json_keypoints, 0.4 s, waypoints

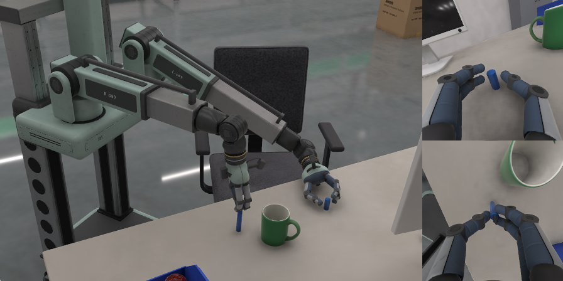R 635 -179 96, 11 3 -99, 75 -65 6, 4, tips 0 -11 145, 12 11 147, -12 9 146. L 819 57 33, 62 -77 -14, -77 -56 -32, 27, tips 0 23 145, 12 -21 146, -12 -21 146. Camera 1134 -1211 975, -43 75 -50, 86 51 1
{"right": {"points": [621.8, -182.2, 215.3, 625.5, -171.1, 95.3, 643.6, -186.8, 96.8], "thumb": [0.0, -10.9, 145.5], "index": [11.5, 11.2, 147.0], "middle": [-11.5, 9.3, 146.3]}, "left": {"points": [744.9, 150.1, 49.8, 801.0, 44.2, 25.8, 837.1, 70.3, 40.8], "thumb": [0.0, 22.7, 145.0], "index": [11.5, -21.4, 146.3], "middle": [-11.5, -21.4, 146.3]}}

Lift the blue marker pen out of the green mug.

{"right": {"points": [621.9, -182.2, 215.1, 618.1, -164.8, 94.4, 650.9, -193.2, 97.1], "thumb": [0.0, -21.8, 145.7], "index": [11.5, 22.7, 147.2], "middle": [-11.5, 21.0, 146.5]}, "left": {"points": [744.9, 150.2, 49.9, 801.1, 44.2, 25.9, 837.2, 70.4, 40.9], "thumb": [0.0, 23.0, 145.1], "index": [11.5, -21.1, 146.2], "middle": [-11.5, -21.1, 146.2]}}
